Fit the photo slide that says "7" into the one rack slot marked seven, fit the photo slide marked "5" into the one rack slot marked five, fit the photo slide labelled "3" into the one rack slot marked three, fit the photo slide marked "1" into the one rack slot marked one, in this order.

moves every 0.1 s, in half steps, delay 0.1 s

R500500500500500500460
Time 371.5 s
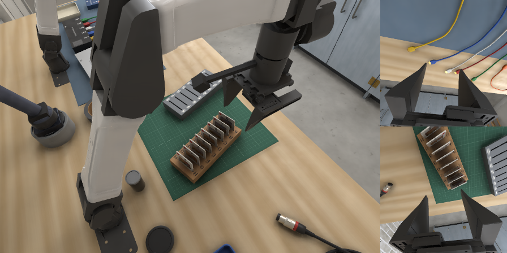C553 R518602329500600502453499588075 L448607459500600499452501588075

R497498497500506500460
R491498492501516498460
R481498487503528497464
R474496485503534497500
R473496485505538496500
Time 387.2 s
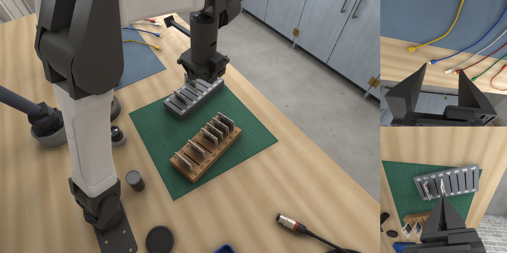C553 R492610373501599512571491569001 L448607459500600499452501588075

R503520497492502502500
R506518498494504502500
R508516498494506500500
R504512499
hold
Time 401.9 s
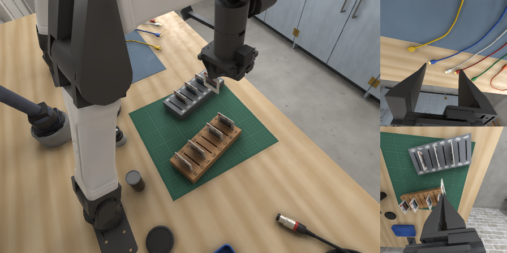C553 R506598369505599510571489569001 L448607459500600499452501588075

R496506616503500511500
R493516607502500512500
R490548578
R483576539493500512500
R485562511493500511500
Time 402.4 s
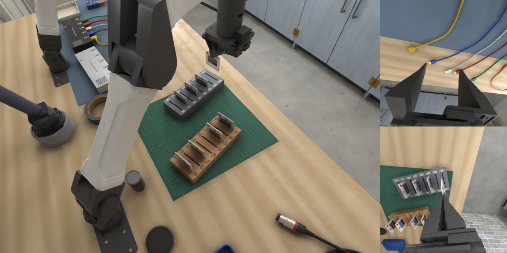C553 R507606388501599513572490569001 L448607459500600499452501588075

R495522506502500501500
hold
hold
hold
hold
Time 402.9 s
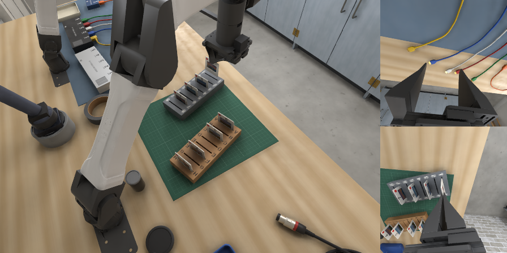C553 R507608389501599513572490569001 L448607459500600499452501588075

R496506501501500502500
R496518501497498505500
R494518502498498507500
R495516504
R497512505
hold
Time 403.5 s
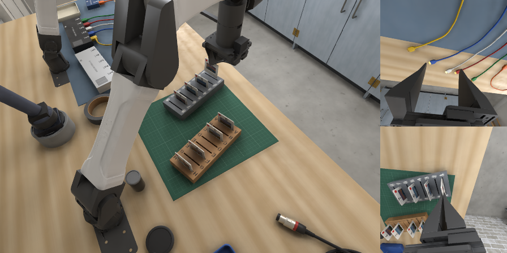C553 R507610388500599512572492569001 L448607459500600499452501588075

hold
hold
R502510499496500501500
R505514496494504500500
R509520495494506500500
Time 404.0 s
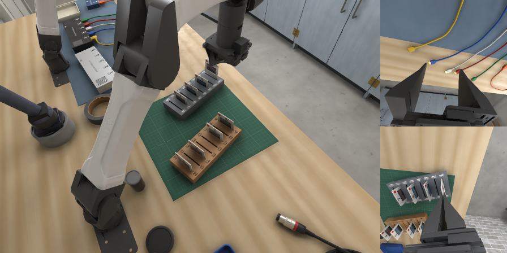C553 R507611388500599510572493569001 L448607459500600499452501588075

R507522496494506502500
hold
hold
hold
R494502502502496499500
R488496508507492496500
